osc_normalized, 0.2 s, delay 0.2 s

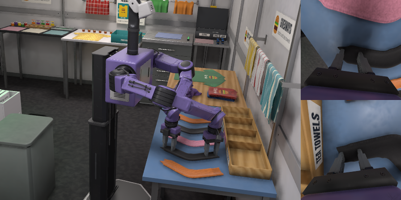R 555 -165 818, 0 0 -100, -85 -52 0, 42. L 337 -184 818, 0 0 -100, 93 -36 0, 42. Base. Camera 637 -1746 1709, -24 90 -37, 96 28 6

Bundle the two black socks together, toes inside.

[0.003, 0.000, -0.014, 0.000, 0.000, 0.000, 0.11, -0.006, 0.005, -0.011, 0.000, 0.000, 0.000, 0.11, 0.000, 0.000, 0.000]
